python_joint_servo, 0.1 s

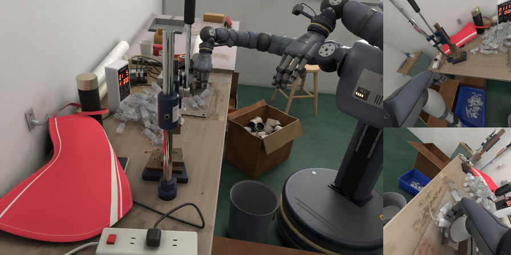R joints 41 85 -30 78 114 -78 -55, 471 -538 784, 0 0 -100, 71 71 0, 7, tips 13 31 124, 16 61 126, 6 45 63, -10 43 56, -22 42 51. L joints 116 4 -79 76 77 -97 70, 546 -71 1002, 0 0 -100, -100 0 0, 96, tips 15 12 123, 21 -106 124, 4 -106 125, -13 -107 122, -28 -104 102. Torso joints 445. Camera 1268 412 1328, -52 -67 -53, -81 59 5
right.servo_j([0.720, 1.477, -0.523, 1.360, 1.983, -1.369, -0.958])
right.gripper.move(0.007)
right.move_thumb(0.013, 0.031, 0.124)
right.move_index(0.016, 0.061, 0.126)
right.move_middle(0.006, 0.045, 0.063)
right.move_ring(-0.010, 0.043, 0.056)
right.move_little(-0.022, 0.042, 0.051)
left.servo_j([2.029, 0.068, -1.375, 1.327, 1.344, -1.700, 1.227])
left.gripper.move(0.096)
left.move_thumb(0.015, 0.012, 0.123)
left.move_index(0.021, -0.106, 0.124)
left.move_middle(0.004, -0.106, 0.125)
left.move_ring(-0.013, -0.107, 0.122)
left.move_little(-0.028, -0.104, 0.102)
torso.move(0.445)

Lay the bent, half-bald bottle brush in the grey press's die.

right.servo_j([0.717, 1.474, -0.523, 1.350, 1.988, -1.378, -0.982])
right.gripper.move(0.000)
right.move_thumb(0.018, 0.043, 0.121)
right.move_index(0.017, 0.049, 0.122)
